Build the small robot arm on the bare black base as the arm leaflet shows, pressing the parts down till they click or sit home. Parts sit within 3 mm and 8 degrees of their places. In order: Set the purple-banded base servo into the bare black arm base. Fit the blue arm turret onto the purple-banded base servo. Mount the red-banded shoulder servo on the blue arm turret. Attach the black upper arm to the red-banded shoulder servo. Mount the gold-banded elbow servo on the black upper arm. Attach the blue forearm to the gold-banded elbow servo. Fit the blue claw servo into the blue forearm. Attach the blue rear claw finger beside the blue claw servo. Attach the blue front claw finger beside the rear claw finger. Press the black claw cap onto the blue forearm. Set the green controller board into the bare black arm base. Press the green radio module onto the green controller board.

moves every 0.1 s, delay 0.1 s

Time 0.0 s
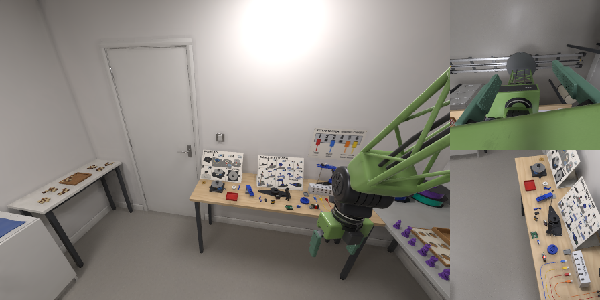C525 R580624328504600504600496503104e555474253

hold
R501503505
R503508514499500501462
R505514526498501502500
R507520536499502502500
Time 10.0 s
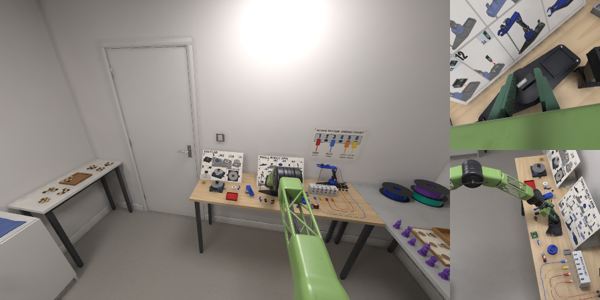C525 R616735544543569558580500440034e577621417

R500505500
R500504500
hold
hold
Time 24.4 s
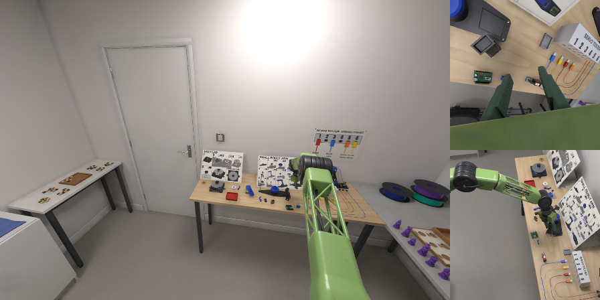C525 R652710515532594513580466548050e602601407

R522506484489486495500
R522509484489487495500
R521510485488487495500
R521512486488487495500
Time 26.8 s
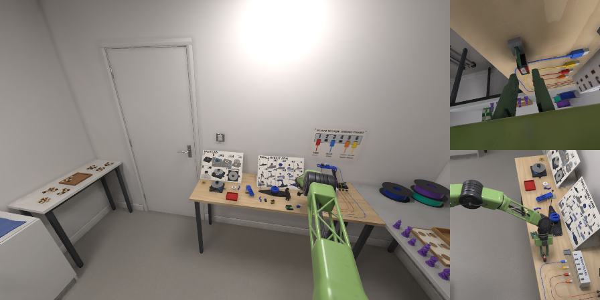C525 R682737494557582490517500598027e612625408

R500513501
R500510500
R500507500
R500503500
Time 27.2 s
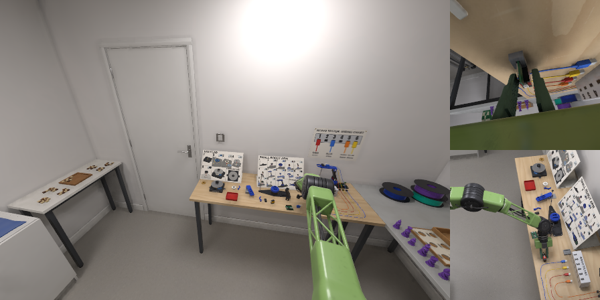C525 R682743494557582490517500598027e613630409

hold
R500500500500499500473
hold
hold
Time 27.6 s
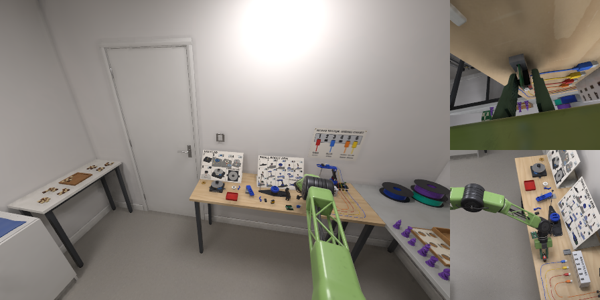C525 R682744494557582491517500599024e613631409

hold
hold
hold
hold
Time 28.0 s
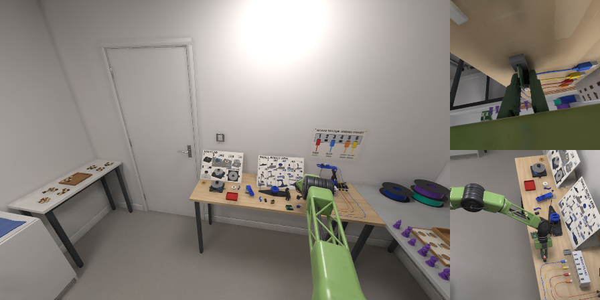C525 R682744494557582491516500599017e613630409

hold
R500496500
R500492500
R500487500
R500484500501501500500
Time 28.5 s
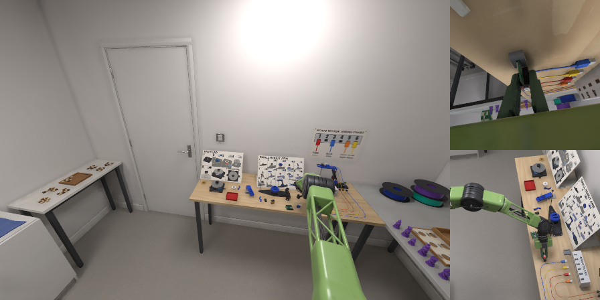C525 R682741494557582491516500599017e613628408

R500481500503502500500
R499480501505503500500
R499483504510505500500
R499488508514508500500
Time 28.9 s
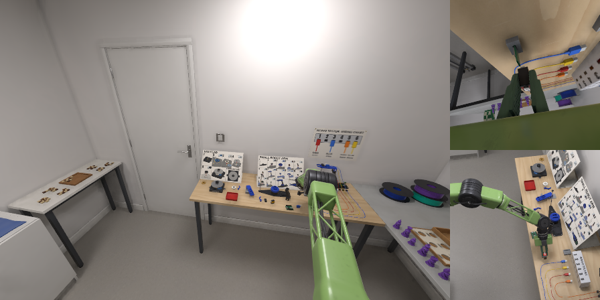C525 R682734495557582494520493598017e612621408

R499490510516509501500
R498492510516508502500
R498492511516508502500
R498493511516508503500
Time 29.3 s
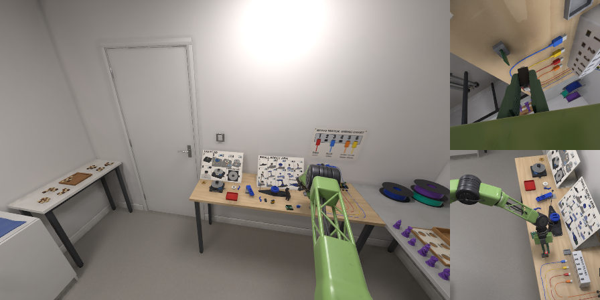C525 R681729499555583506533471590017e613613406

R497495511516508503500
R498493511516509504500
R498493512516508505500
R498495512516508505500
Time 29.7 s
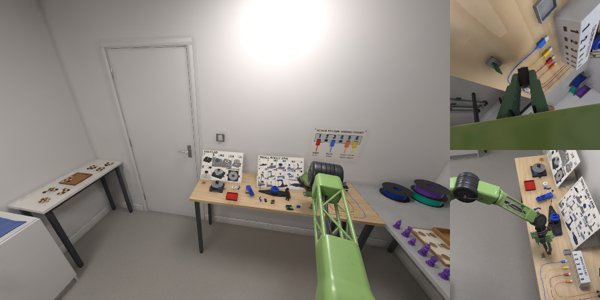C525 R680727504553583519546453576017e613608405

R497495512516508506500
R497495512515508506500
R498495512515508507500
R497494512515508508500
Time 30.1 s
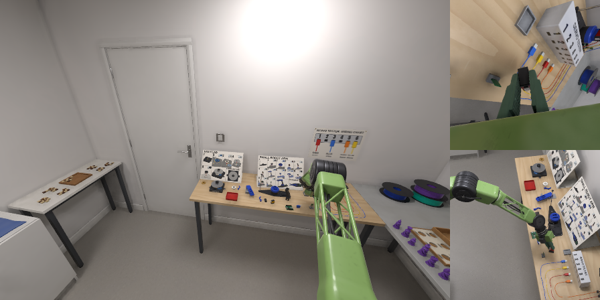C525 R679725509549581532559442556017e615604403

R497494512514507508500
R497495512514507508500
R498496512514507509500
R498495511514507510500
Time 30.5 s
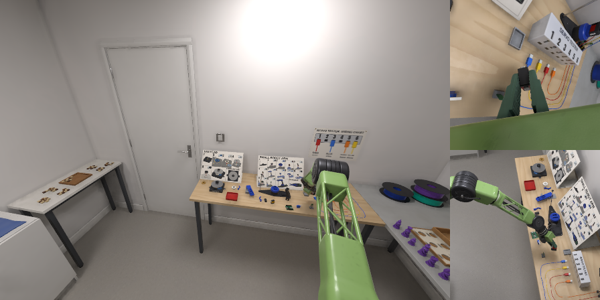C525 R678722515543579544572440536017e616602402

R498495511514507510500
R498496512513507511500
R497496512513507511500
R498495512513507512500
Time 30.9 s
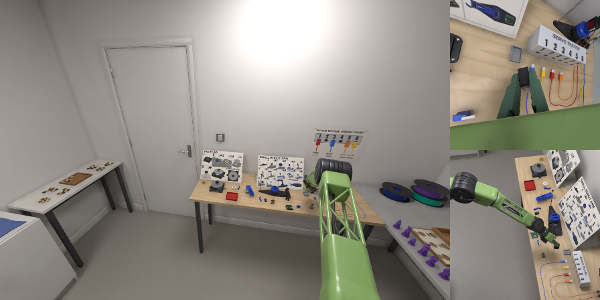C525 R677720520536574557585449513017e619602401

R497495512512506512500
R498495512512506512500
R497495512512505513500
R497494511512505513500
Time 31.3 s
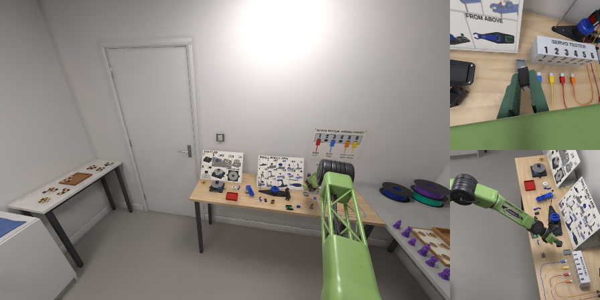C525 R676718525529570566593463498017e620603400

R498495511511505514500
R498495512511505514500
R498495511510504514500
R498495510509503513500
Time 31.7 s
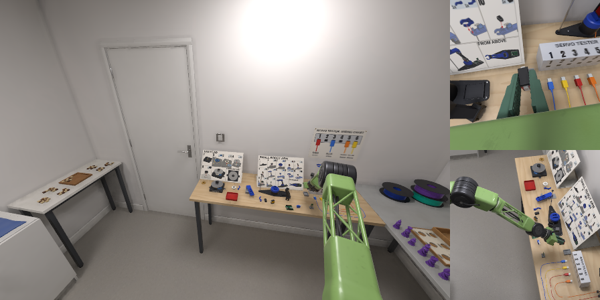C525 R675716530521563575598484486017e623605400

R498496509508502510500
R498497507506502507500
R499498504
hold
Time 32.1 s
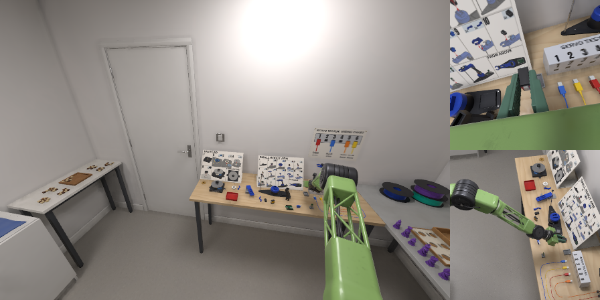C525 R674715533516558580598499482017e625608399

hold
hold
hold
B500506500
B500517500
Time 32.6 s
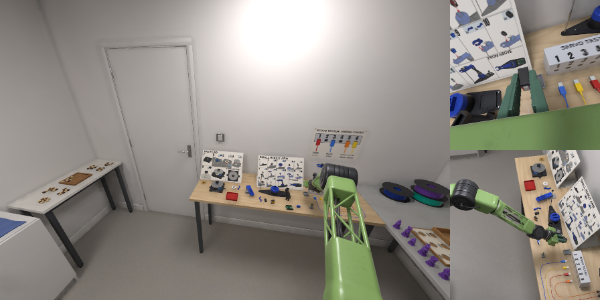C525 R674715533515558580598499482017e625608400

B500530500
B500540500
B500548500
B500555500
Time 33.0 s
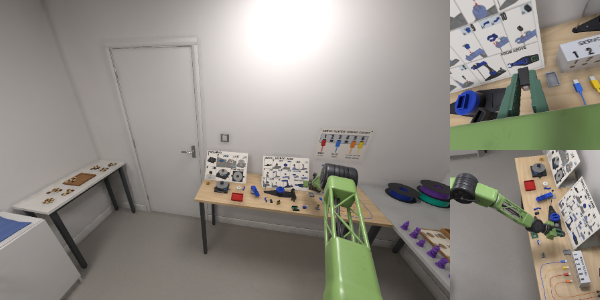C525 R674715533515558580598499482017e628608399

B500559500
B500560501
B500558501
B500553500
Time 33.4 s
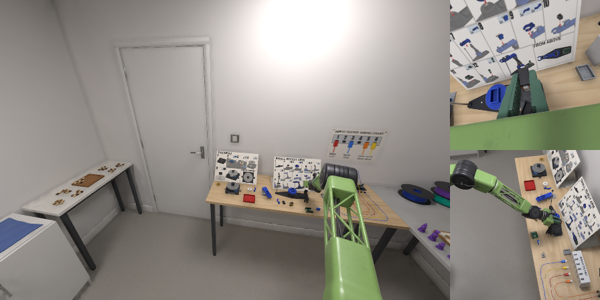C525 R674714533516558580598499482017e628608399

B500547500
B500539500
B500528500
B500516500
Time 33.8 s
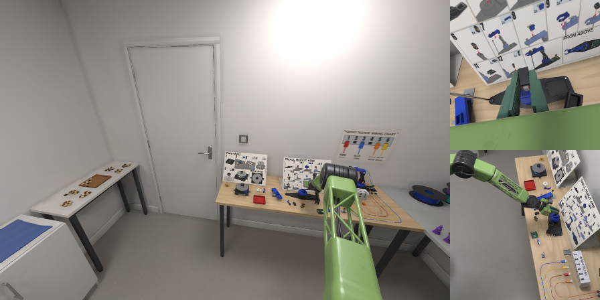C525 R674714533516558580598499482017e627608399

hold
hold
hold
hold
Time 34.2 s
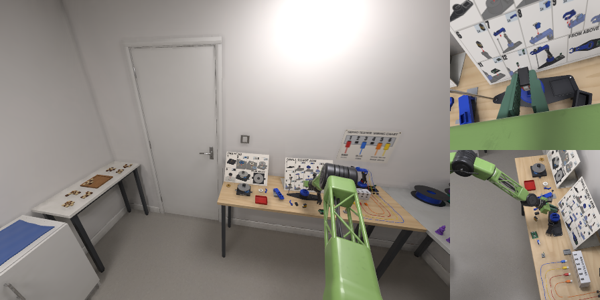C525 R674715533516558580598499482017e625608400

hold
hold
R500503500
R500507500
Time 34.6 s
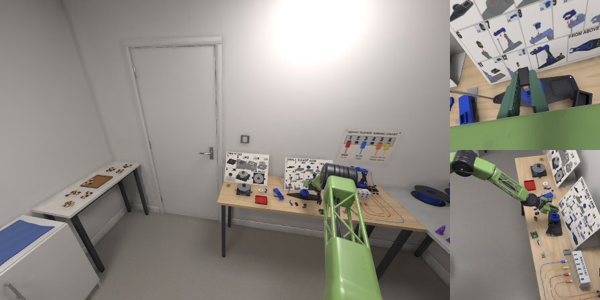C525 R674715533516558580598499482017e625608400

R500511500
R500513500
R500513500
R500512500
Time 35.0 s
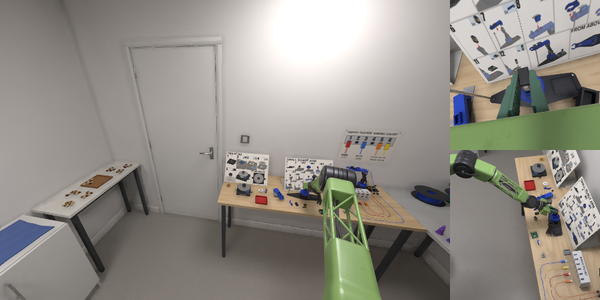C525 R674720533516558580598499482017e625611400

R500509500
R500506500
hold
hold
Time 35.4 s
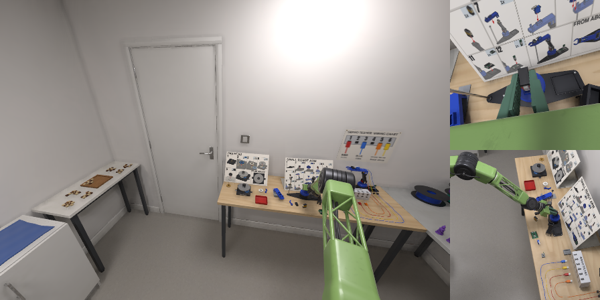C525 R674723533516558580598499482017e626615401

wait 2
R500500500
R500502500
R500504500500500501500
R500505500
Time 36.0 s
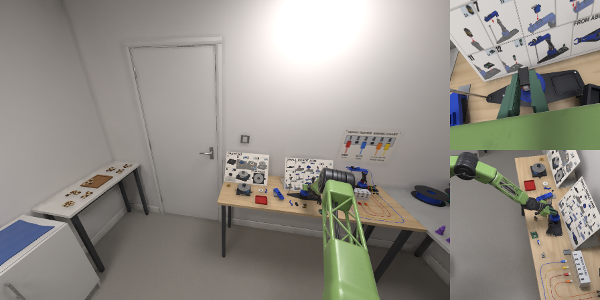C525 R674724533515558580598499482017e626615401

R501505500
R500505500
R500505500
R500505500
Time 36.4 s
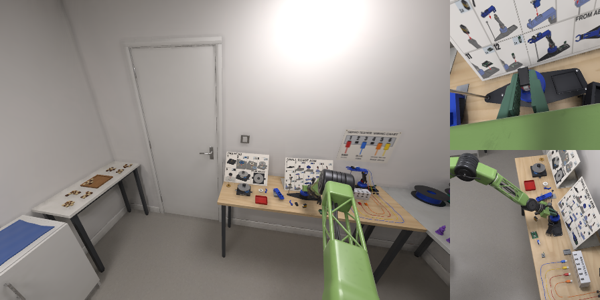C525 R674726533515558580598500482017e626617401

R500506500
R500506499
R500505499
R500506500
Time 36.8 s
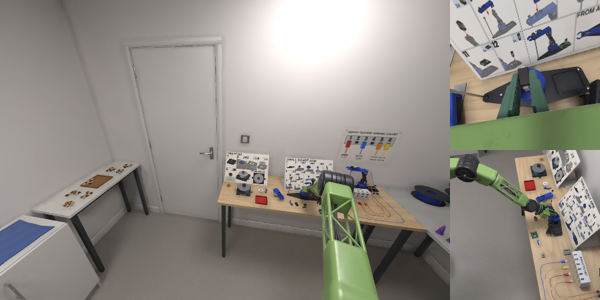C525 R674728533515558580598500482017e626619401

R500508500
hold
hold
R500504500
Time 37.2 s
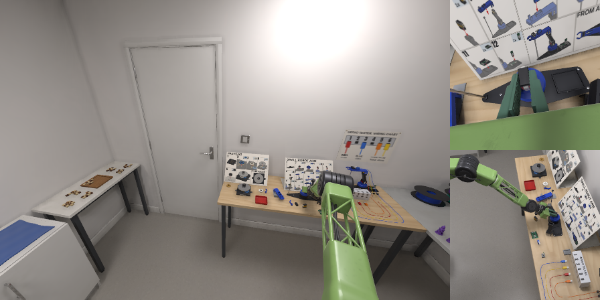C525 R674728534515557581598500482017e626619402

R500501500500500500514
R500500500500500500508
hold
hold
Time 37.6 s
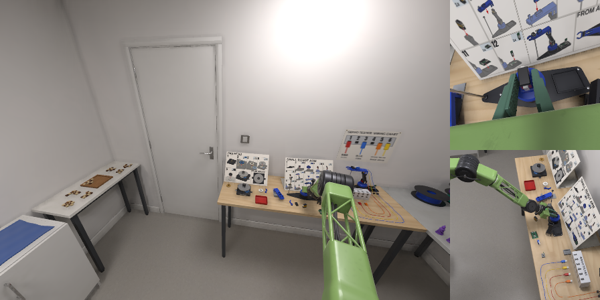C525 R674728533515557581598500482025e626619401

hold
R500500499
hold
R500499499
hold
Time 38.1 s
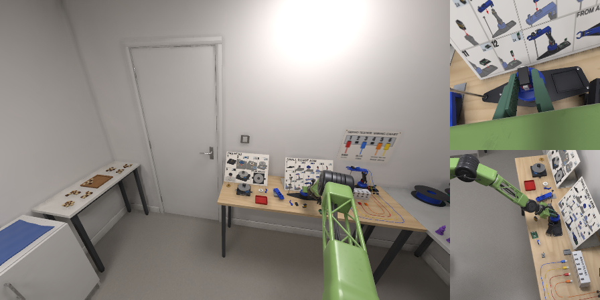C525 R674728533515557581598500482025e626618401

hold
hold
R500497500
R500493500
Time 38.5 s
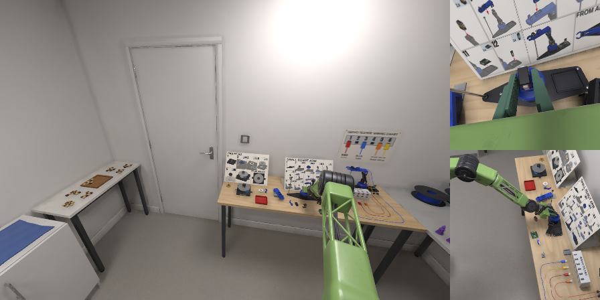C525 R674727533515557581598500482025e626618401

R500487500
R501484499500501500500
R506482495497505502500
R512483490494510504528
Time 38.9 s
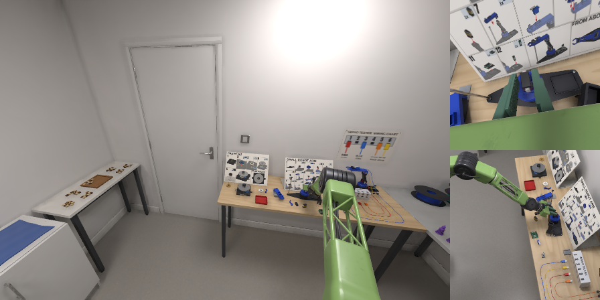C525 R675722532516558580598500480025e626614401

R517488487494512504500
R518493486495512503500
R519496486495513502500
R522496484495515502500
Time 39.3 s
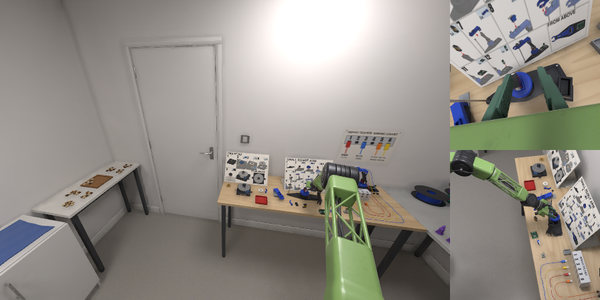C525 R682717527526565571593503463053e626607399

R524496482495517501500
R524497482497517499500
R521497484499515498500
R519497487500513498500
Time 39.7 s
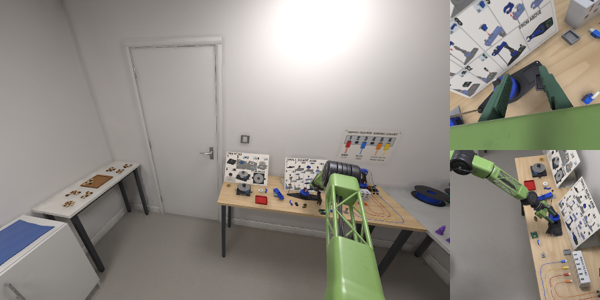C525 R693716519542569559580501440053e626603398

R513497491500508499500
R506500496500504499500
hold
hold
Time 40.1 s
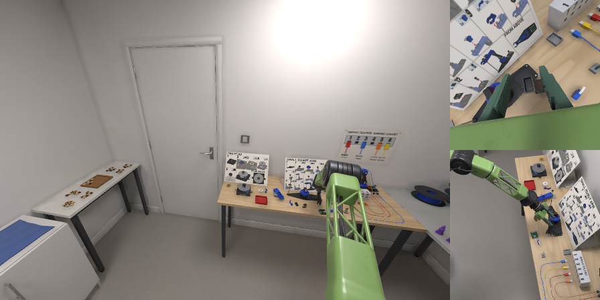C525 R696715516548568555575500434053e626603398

hold
R500502500500500500479
R500506500
R499510500
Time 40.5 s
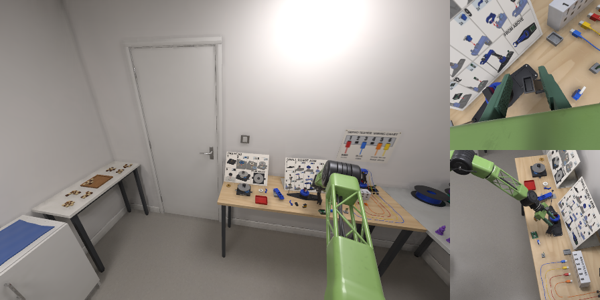C525 R696716516548568555575500434046e626603398

R499514500
R500516500
R500515500
R500512500
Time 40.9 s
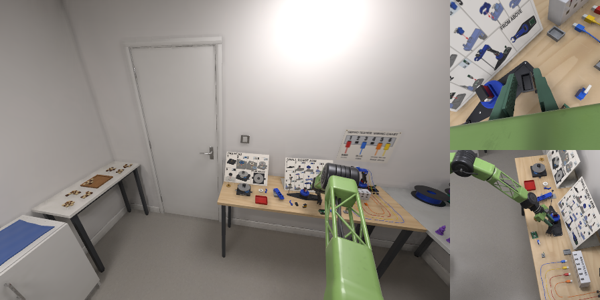C525 R696722516548568555575500434032e626607399

R500507500
R500503500
hold
hold
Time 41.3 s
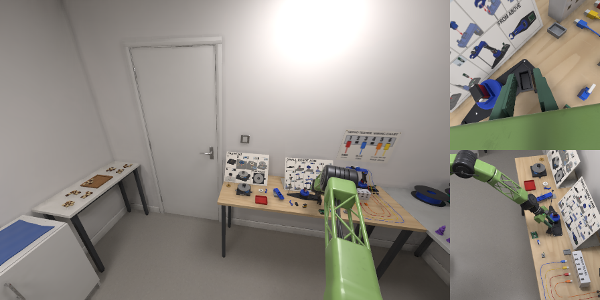C525 R696725516548568555575500434032e626610400

R500500501500501500468
hold
R500500500
hold
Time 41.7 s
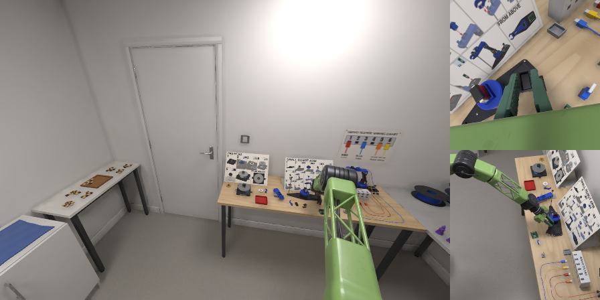C525 R696725517548568555575500434022e626610400

hold
hold
hold
hold
R500497500
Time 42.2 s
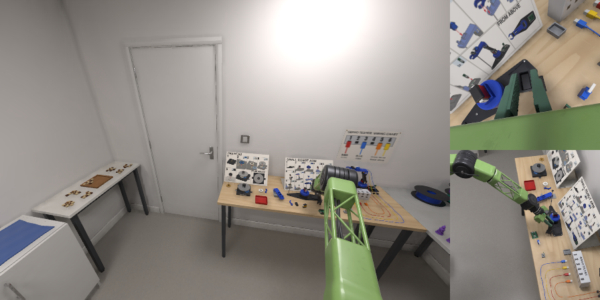C525 R696725516548568555575500434021e626610400

R500493500
R499488500500498500500
R497483502501496500500
R490478507502493500500
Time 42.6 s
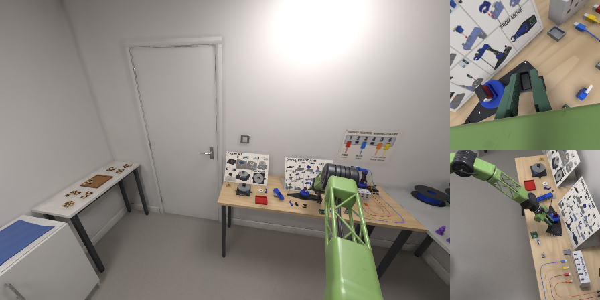C525 R696721517547568556576500435021e626608399

R483474512502489500500
R476471517501485500500
R471470520501483500500
R468471522501482500500
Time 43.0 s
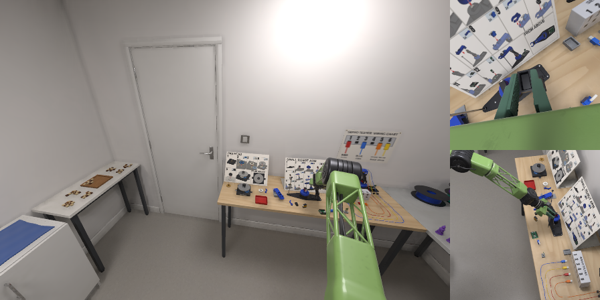C525 R687709523537566565587501450021e625600398

R467472523500483501500
R469476522499484500500
R471482520498485500500
R479493514498489500500
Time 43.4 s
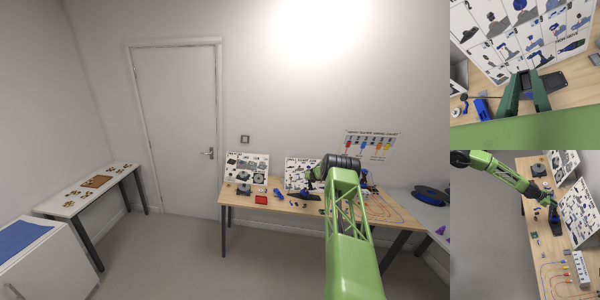C525 R673698532520567572596501473021e621594397

R488503509499494500500
R495508505499497500500
R499508502
hold
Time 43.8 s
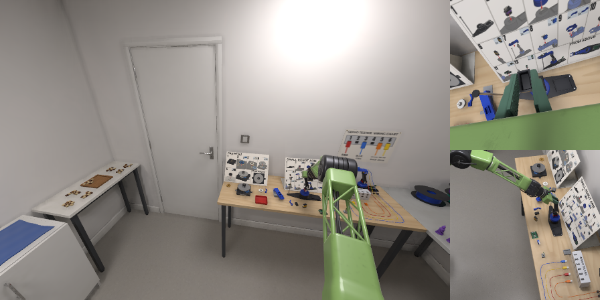C525 R669699535514568572598500481021e620597399

R500502500
hold
hold
hold
